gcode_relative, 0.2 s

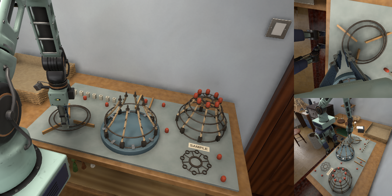R 401 116 77, -1 1 -100, 92 38 0, 14. Base. Camera -164 -320 686, 81 15 -57, 23 -97 8

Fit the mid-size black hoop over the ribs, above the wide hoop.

G91 G1 X0.3 Y-0.4 Z-7.0
